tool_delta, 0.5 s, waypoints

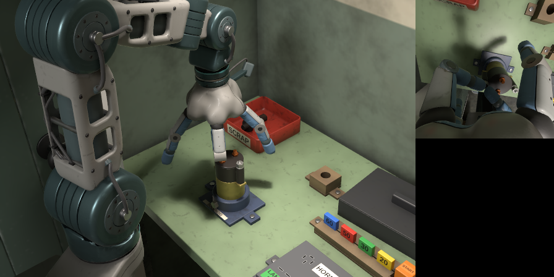R -26 660 862, 0 100 0, 7 0 -100, 4, tips 0 -11 128, 97 0 156, 0 12 128, -97 0 156. Camera 767, -4 59 81, 100 7 0

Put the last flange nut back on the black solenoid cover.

R501500501500500430519t500491500i517500491m500510500r484500491
